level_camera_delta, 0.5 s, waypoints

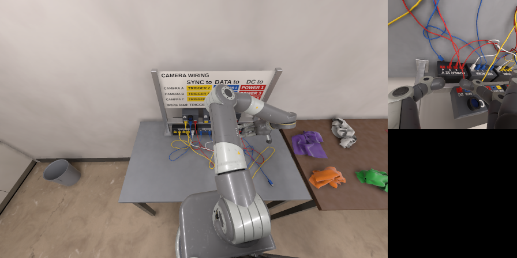R 379 789 599, -29 87 40, -95 -21 -24, 29, tips 0 -27 158, 30 126 156, 0 25 160, -30 123 159. Base. Camera 984, 0 79 62, 100 0 0

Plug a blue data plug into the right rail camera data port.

R586557493501460491501t500500501i500500501m500500500r500503498 B500500500
